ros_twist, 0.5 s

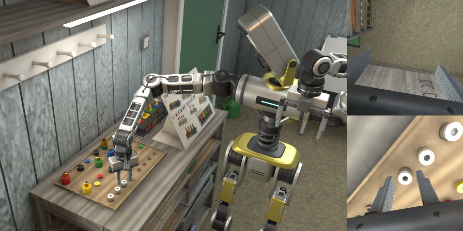R 422 -470 863, 0 0 -100, 84 -54 0, 38. L 381 135 1311, 0 0 -100, 0 100 0, 110. Base. Camera 1351 193 1857, -77 -38 -51, -47 88 6

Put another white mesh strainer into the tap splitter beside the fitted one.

right_twist: {linear: {x: 0.000, y: 0.000, z: -0.010}, angular: {x: 0.00, y: 0.00, z: 0.00}}
right_gripper: {position: 0.017}
left_twist: {linear: {x: 0.000, y: 0.000, z: 0.000}, angular: {x: 0.00, y: 0.00, z: 0.00}}
left_gripper: {position: 0.110}
cmd_vel: {linear: {x: 0.000, y: 0.000}, angular: {z: 0.000}}
